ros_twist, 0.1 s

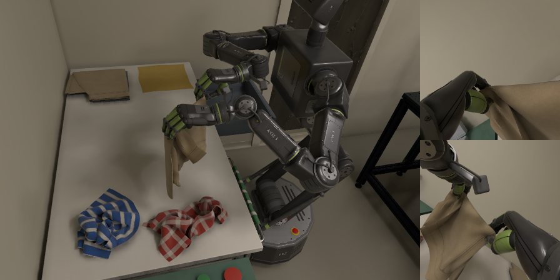R 472 140 1137, 62 8 -78, 77 10 63, 1, tips 17 45 121, 22 63 127, 4 60 126, -12 52 122, -28 53 109. L 601 301 1145, 63 -3 -78, -77 3 -63, 0, tips 19 -46 121, 20 -62 126, 5 -60 125, -12 -54 122, -28 -56 109. Base. Camera 689 1018 1759, -21 -72 -66, -97 22 6

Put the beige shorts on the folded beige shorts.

right_twist: {linear: {x: -0.039, y: 0.154, z: -0.002}, angular: {x: -0.03, y: -0.04, z: 0.13}}
right_gripper: {position: 0.000}
right_thumb: {thumb_x: 0.000, thumb_y: 0.000, thumb_z: 0.000}
right_index: {index_x: 0.000, index_y: 0.000, index_z: 0.000}
right_middle: {middle_x: 0.000, middle_y: 0.000, middle_z: 0.000}
right_ring: {ring_x: 0.000, ring_y: 0.000, ring_z: 0.000}
right_little: {little_x: 0.000, little_y: 0.000, little_z: 0.000}
left_twist: {linear: {x: 0.009, y: 0.110, z: 0.001}, angular: {x: 0.03, y: -0.04, z: 0.09}}
left_gripper: {position: 0.000}
left_thumb: {thumb_x: 0.000, thumb_y: 0.000, thumb_z: 0.000}
left_index: {index_x: 0.000, index_y: 0.000, index_z: 0.000}
left_middle: {middle_x: 0.000, middle_y: 0.000, middle_z: 0.000}
left_ring: {ring_x: 0.000, ring_y: 0.000, ring_z: 0.000}
left_little: {little_x: 0.000, little_y: 0.000, little_z: 0.000}
cmd_vel: {linear: {x: 0.000, y: 0.000}, angular: {z: 0.00}}
